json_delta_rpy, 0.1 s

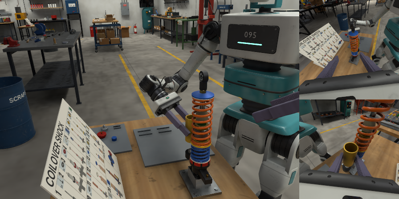R 393 -55 905, -17 81 -57, 98 20 -1, 47. L 450 256 1110, 8 -82 -57, -99 -10 0, 88. Base. Camera 984 512 1357, -54 -76 -37, -81 59 -4

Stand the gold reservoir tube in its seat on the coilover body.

{"right": {"position": {"x": -0.5, "y": 0.8, "z": -10.7}, "grip": 0.30}}
